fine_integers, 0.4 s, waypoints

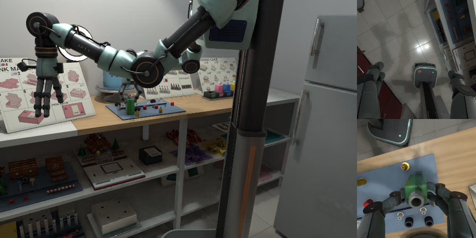R 410 -390 88, 0 -1 -100, 96 30 0, 39, tips 0 -29 146, 12 27 147, -12 28 147. L 589 196 220, 0 0 -100, 0 -100 0, 126, tips 0 75 145, 12 -74 147, -12 -74 147. Base. Camera 264 1012 466, -8 -94 -32, -100 7 6
41030,-38962,8843,18593,25243,-57,3899,0,-2868,14560,1151,2715,14722,-1151,2765,14705,58935,19553,21984,-31411,-13,20,12610,0,7514,14545,1152,-7407,14654,-1152,-7407,14654,0,0,0

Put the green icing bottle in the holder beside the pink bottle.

40987,-39905,12435,18592,25241,-56,2111,0,-217,13534,1151,525,13965,-1151,713,14062,58932,19546,21986,-31415,-12,27,12610,0,7516,14543,1152,-7410,14652,-1151,-7410,14652,-18,-11,2
